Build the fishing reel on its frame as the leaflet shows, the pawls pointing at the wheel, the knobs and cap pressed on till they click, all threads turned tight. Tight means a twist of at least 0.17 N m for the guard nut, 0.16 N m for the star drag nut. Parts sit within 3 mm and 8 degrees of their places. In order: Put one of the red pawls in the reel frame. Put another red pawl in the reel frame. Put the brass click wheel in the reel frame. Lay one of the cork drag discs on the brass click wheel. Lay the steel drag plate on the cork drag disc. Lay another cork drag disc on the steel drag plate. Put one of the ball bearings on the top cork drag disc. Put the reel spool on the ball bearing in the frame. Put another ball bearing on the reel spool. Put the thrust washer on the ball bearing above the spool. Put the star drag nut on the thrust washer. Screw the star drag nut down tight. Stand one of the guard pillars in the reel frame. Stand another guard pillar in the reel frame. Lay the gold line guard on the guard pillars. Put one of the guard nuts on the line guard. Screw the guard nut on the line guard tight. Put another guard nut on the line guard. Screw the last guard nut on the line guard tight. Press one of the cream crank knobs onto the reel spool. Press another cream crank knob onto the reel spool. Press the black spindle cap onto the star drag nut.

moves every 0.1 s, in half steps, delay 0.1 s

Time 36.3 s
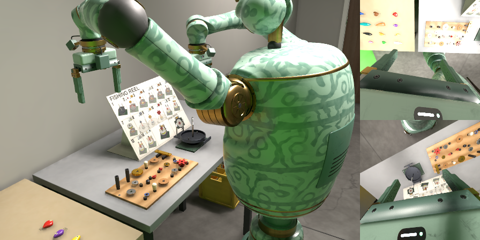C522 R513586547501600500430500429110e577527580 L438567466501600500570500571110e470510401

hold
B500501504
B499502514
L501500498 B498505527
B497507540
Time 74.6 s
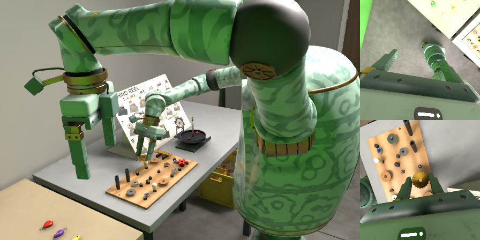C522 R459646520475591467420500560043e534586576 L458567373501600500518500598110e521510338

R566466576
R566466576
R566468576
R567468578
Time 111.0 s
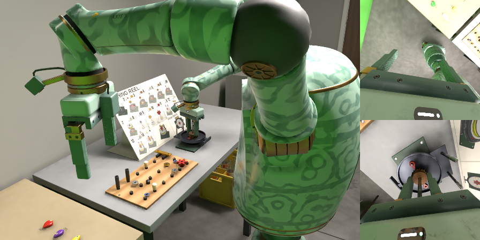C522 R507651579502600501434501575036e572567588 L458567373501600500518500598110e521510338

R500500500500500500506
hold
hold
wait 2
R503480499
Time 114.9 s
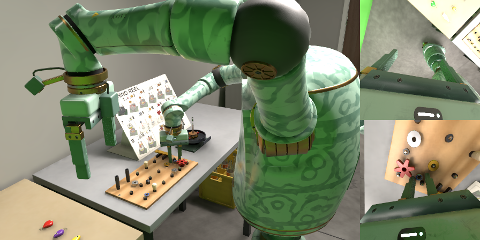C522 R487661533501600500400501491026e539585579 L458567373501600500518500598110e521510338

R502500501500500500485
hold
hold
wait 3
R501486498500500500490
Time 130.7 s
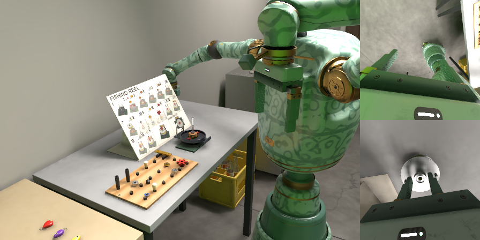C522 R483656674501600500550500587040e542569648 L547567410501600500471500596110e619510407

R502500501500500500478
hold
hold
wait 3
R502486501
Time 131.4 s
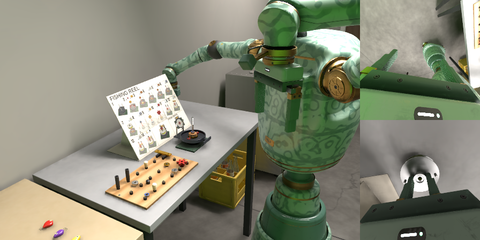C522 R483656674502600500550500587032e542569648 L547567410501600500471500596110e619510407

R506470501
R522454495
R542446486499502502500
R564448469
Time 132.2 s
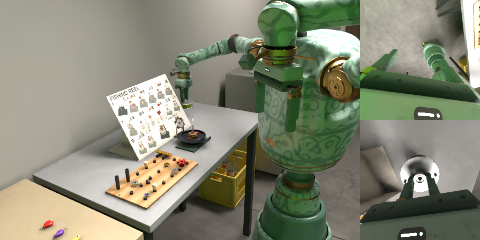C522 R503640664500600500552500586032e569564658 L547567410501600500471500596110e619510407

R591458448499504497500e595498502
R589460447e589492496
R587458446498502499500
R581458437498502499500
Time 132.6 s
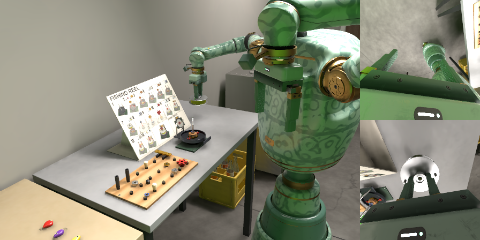C522 R521631653501600500553499585032e590563659 L547566410501600500471500596110e619510407

R568460424
R538466411498502499500e525496494
R508470402498502499500e482506503
R480478399e439510512
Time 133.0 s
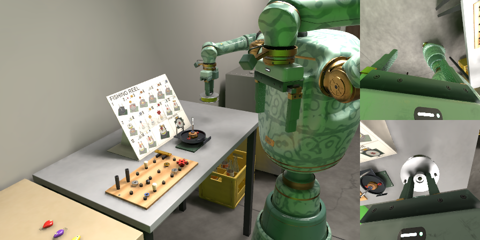C522 R532624637500600500555500584032e602560657 L547567410501600500471500596110e619510407

R460484401e411510516
R450488401e386510510
R449488403e381508502
R453488408
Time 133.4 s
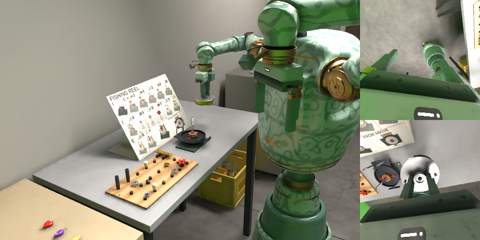C522 R524620616501600500555499584032e585562659 L547566410501600500471500596110e619510407

R459490418
R468490441
R481494462
hold
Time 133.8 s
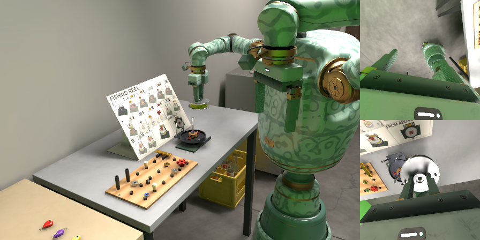C522 R516619601501600500555499584032e564563657 L547567410501600500471500596110e619510408

R499498494
hold
hold
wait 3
R496502483
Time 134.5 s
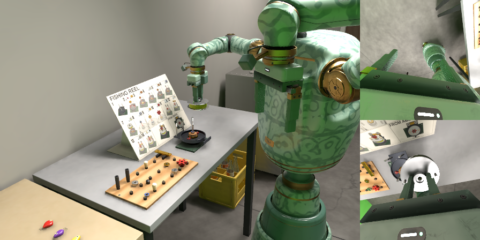C522 R516619600501600500555500584032e561563657 L547567410501600500471500596110e619510408

R488506462
R476512436500502500500
R469516417
R472514419e411498455
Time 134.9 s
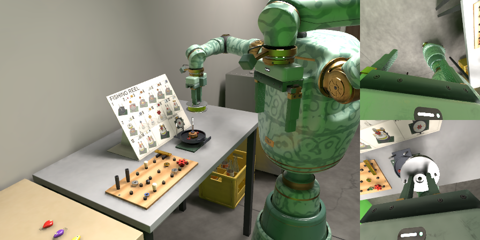C522 R513620593501600500555500583032e552563654 L547566410501600500471500596110e619510408

R479512435498500499500
R488510462
R496514483
R499512494500500500500
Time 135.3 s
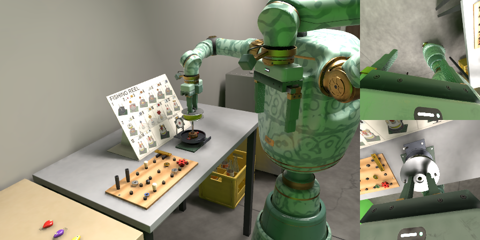C522 R508624579502600500556499583032e537563645 L547567410501600500471500596110e619510407

R500510500
R502506501
R502506501
hold
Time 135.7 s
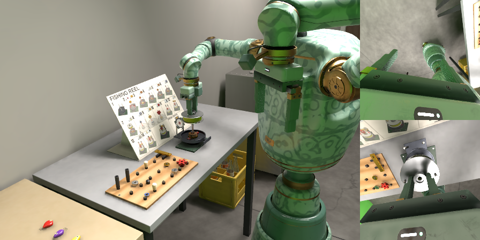C522 R508626578502600500556499583032e536564645 L547567410501600500471500596110e619510407

R500500500
hold
hold
R500510500
R502522501
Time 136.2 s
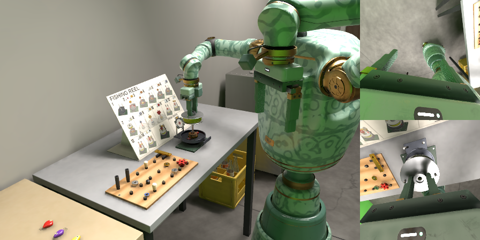C522 R508627579502600500556499583032e536564645 L547567410501600500471500596110e619510407

R502532501
R500534500
R500536500
R503536499
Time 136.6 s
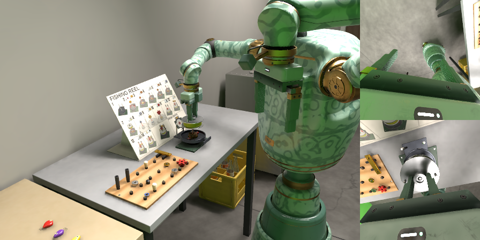C522 R508633579502600500556499583032e536566644 L547567410501600500471500596110e619510407

R503536499
R500532500
R500524500
R500512500
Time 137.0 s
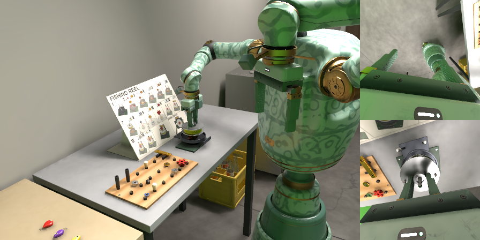C522 R508641579502600500556499583032e535569644 L547567410501600500471500596110e619510407

R503504499
hold
R500500500
R500500500
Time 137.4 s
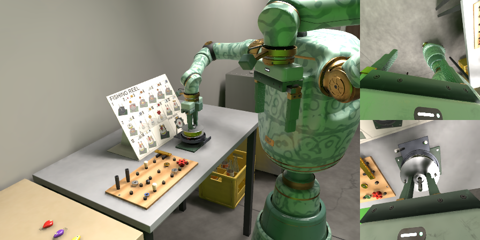C522 R508643579502600500556499583032e535569643 L547567410501600500471500596110e619510407

R500500500500500500510
R500500500500500500504
hold
hold
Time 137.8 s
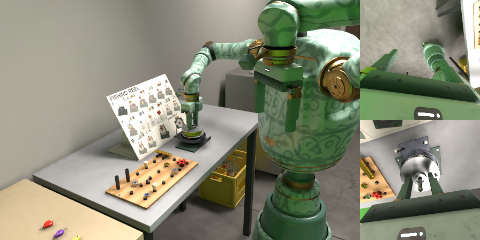C522 R508643578502600500556499583036e535569643 L547567410501600500471500596110e619510407

hold
hold
R502482501
R502462501
R501438498
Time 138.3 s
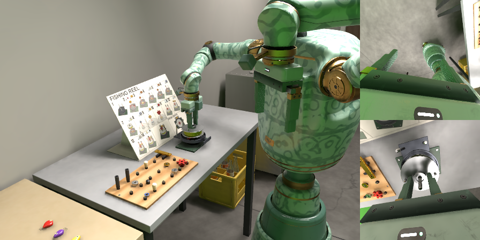C522 R508640579502600500556499583036e535569644 L547567410501600500471500596110e619510407

R501424498
R500436500
R500458500
R502480501
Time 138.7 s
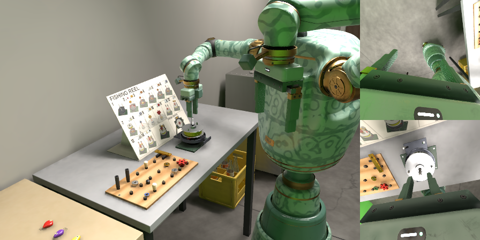C522 R508627578502600500556499583036e536565645 L547567410501600500471500596110e619510407

hold
hold
hold
B501502500
B505509500
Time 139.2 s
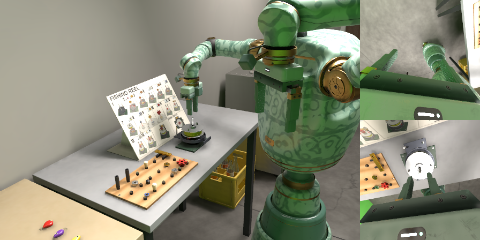C522 R508626578502600500556499583036e537565645 L547567410501600500471500596110e619510407

B510519499
B515529499
B520538499
B524545499
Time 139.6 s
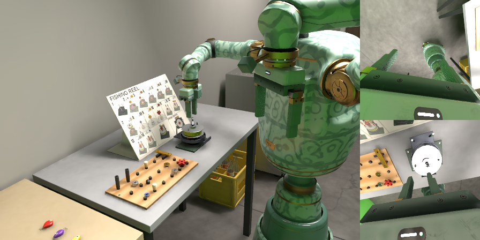C522 R506626569502600500556499583036e535565637 L545566400501600500471500596110e617510400

B527550499
B528553499
B529555498
B529555498
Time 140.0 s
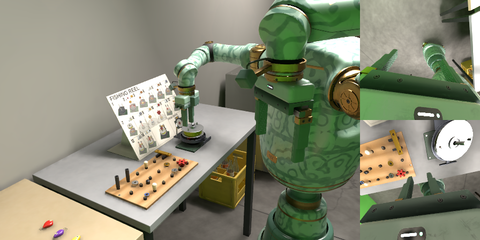C522 R502626545502600500556499583036e531565615 L540567376501600500471500596110e612510377

B528552499
B525547499
B522541499
B517533499
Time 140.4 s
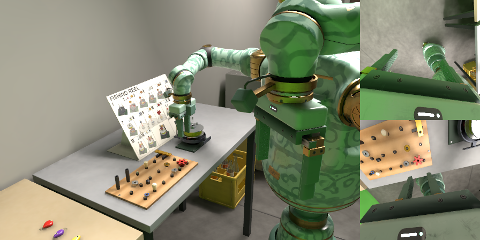C522 R497626522502600500557499582036e527565591 L534567352501600501472500596110e607510352

B512524500
B507514500
hold
hold
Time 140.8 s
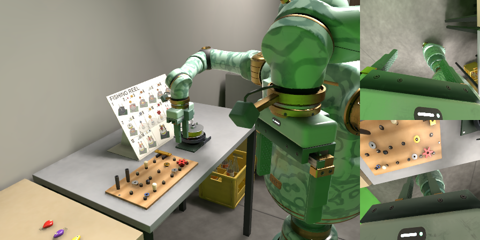C522 R495626512502600500557499582036e524565579 L532567342501600501472500596110e604510340

hold
hold
hold
hold
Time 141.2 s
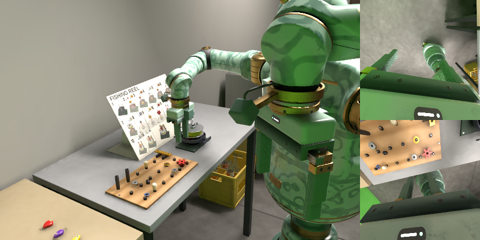C522 R496626513502600500557499582036e525565579 L532567343501600500472500596110e604510340

hold
R496492495500504500500
R489486487500510500490
R476500474500522500500
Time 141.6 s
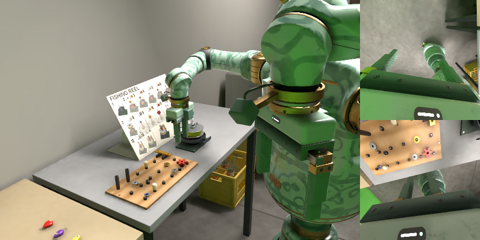C522 R495625512502600500558499581036e524565578 L532566343501600500472500596110e604510340

R466520463500532500500
R462532458500536500500
R461532457502538501500
R461532457501538503500
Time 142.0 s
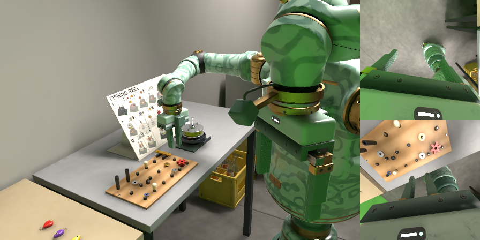C522 R488629504502600500575498566026e516567572 L532567343501600500472500596110e604510340

R459530456501538503500
R461530457499536502500
R461532457499536502500
R461532457499536502500
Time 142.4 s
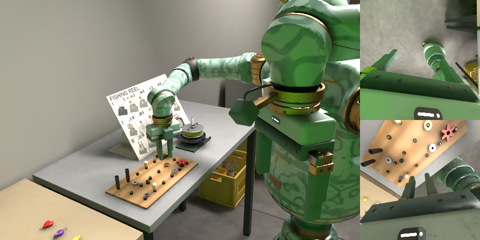C522 R479636495502600500590499543026e508572562 L532567343501600500472500596110e604510340

R462532455500538500500
R461530457500538500500
R461530457501536503500
R461532457501536503500
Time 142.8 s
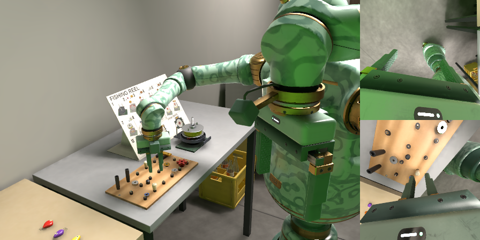C522 R471643485502600500599498516026e502577552 L532567343501600500472500596110e604510340

R462530458499536502500
R472526469499526502500
R483520482499516502500
R493510493
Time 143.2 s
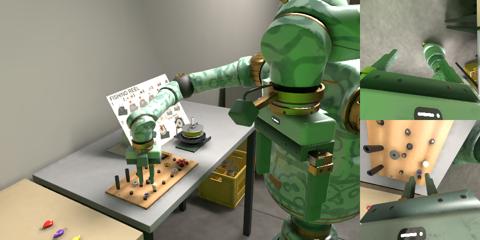C522 R464649478501600500600499494026e498583541 L532567343501600500472500596110e604510340

hold
hold
hold
hold
R501510498
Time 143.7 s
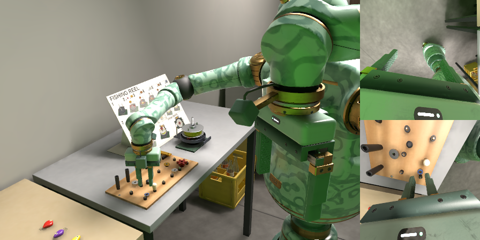C522 R463650477501600499600499492026e498584540 L532567343501600500472500596110e604510340

R501520498
R501528498
R501530498
R501530498
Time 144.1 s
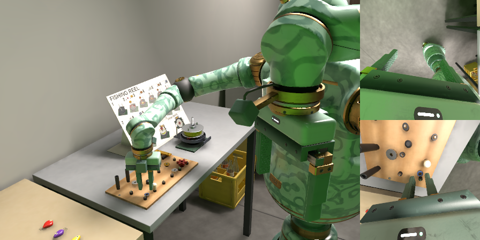C522 R463655477501600499600499492026e499585539 L532567343501600500472500596110e604510340

R500526500
R500520500
R502514501
hold
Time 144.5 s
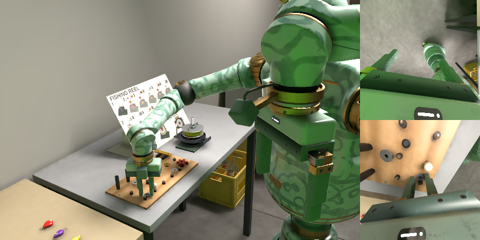C522 R463660477501600500600499492026e499589538 L532567343501600500472500596110e604510340

R500502500
R500500500500500500485
hold
hold
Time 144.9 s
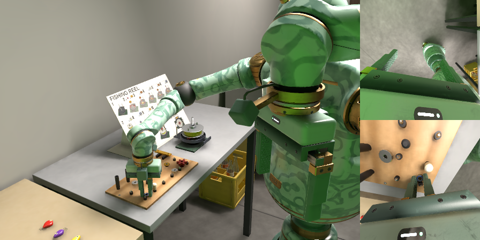C522 R463661477501600500600499492016e499589538 L532567343501600500472500596110e604510340

hold
R500498500500500500493
hold
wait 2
R502484501
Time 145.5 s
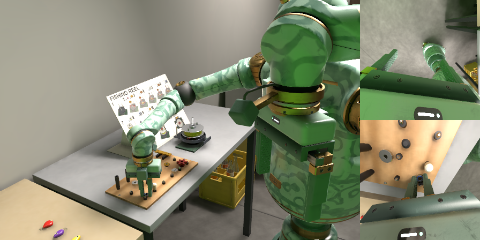C522 R463660477501600500600499492016e499589538 L532567343501600500472500596110e604510340

R504466505
R512448526
R524440552
R535448577
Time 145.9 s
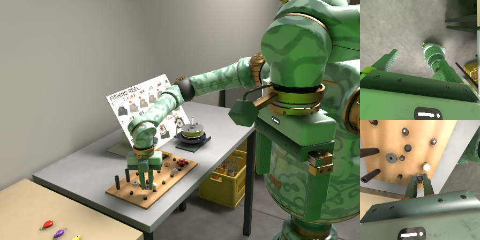C522 R465653480500600500600500492016e499586541 L532567343501600500472500596110e604510340

R541464593
R546472601e550466591
R546474601
R546474601
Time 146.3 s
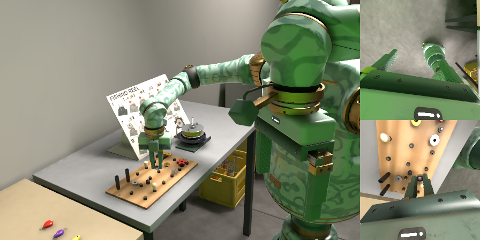C522 R473645499500600499600500492016e508579560 L532567343501600500472500596110e604510340

R546474601
R545474603
R546474601
R546474601503500499500
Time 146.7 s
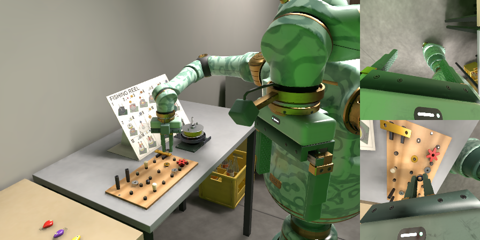C522 R483639520500600499600500492016e523572577 L532567343501600500472500596110e604510340

R546474601
R546474601
R544474600
R544474600
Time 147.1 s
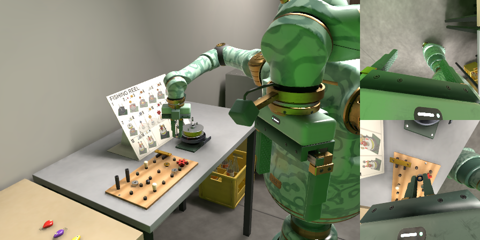C522 R492634541500600500600500493016e542563588 L532567343501600500472500596110e604510340

R544474600501498498500e596466519
R544474600e591472511
R544474597
R542474592
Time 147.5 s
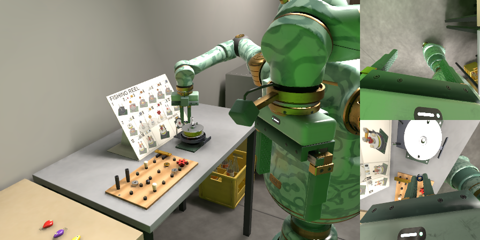C522 R501628563501600500600499493016e562556592 L532566343501600500472500596110e604510340

R537480581
R526488558
R515498533
R505500515
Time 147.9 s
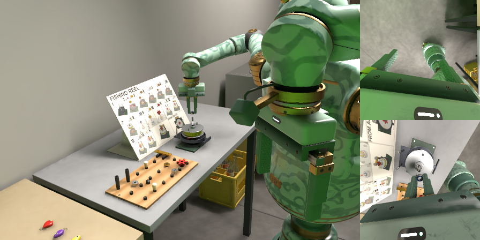C522 R508625577501600500600499493016e576550591 L532567343501600500472500596110e604509340

hold
R500500500
hold
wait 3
R500506500
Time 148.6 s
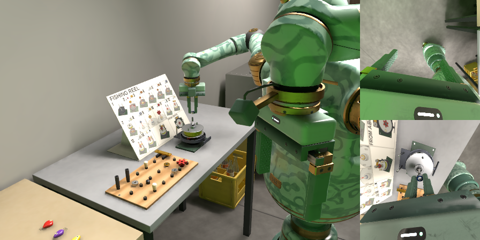C522 R508625579501600500600499493016e576550591 L532567343501600500472500596110e604509340

R497514501499500502500
R497518501
R499518502
R500514500
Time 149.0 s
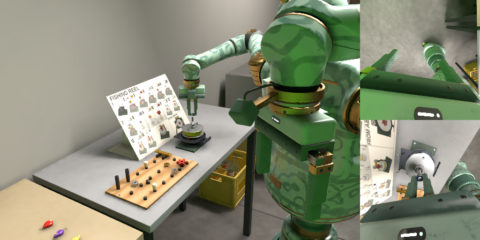C522 R508628579500600500600500493016e576551591 L532567343501600500472500596110e604509340

R500510500
R500508500
R502508501
hold
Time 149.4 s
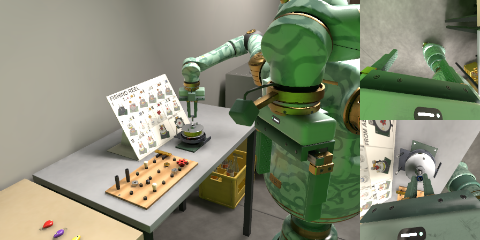C522 R508631579500600500600500493016e575551592 L532567343501600500472500596110e604509340

hold
hold
R500512500
R500526500
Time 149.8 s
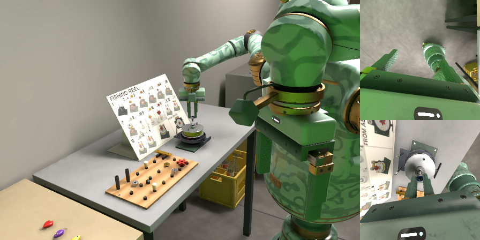C522 R508631579500600500600500493016e575551592 L532567343501600500472500596110e604509340

R500534500
R500536500e492514502
R500526500
R500516500
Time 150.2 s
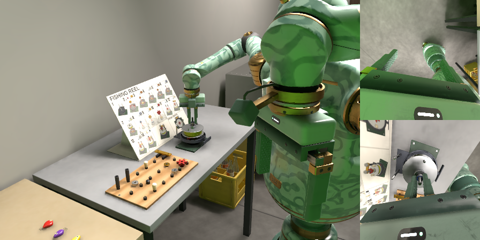C522 R508638579500600500600500493016e573553592 L532567343501600500472500596110e604510340

hold
hold
hold
R502500501500500500510
R502500501500500500507
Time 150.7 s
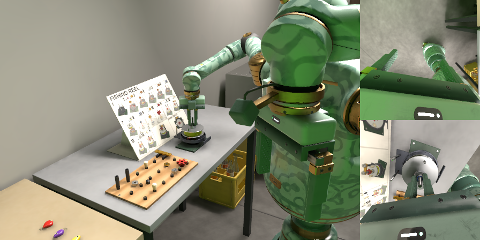C522 R508640579500600500600500493016e572554592 L532567343501600500472500596110e604510340

hold
hold
hold
hold
R500480500
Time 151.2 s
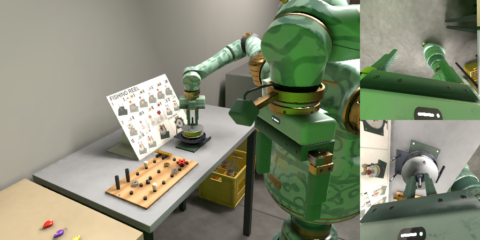C522 R508640579500600500600500493023e572554592 L532567343501600500472500596110e604510340

R498458496
R489442479
R478442459500500500509
R465480434
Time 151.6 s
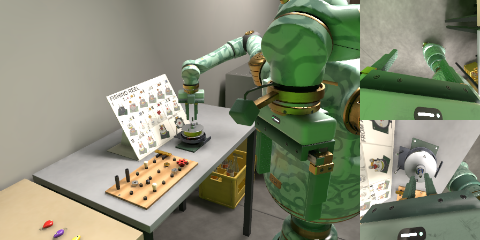C522 R506631576500600500600500493026e573552592 L532566343501600500472500596110e604510340

R456522419
R451544411
R452548410
R452548410
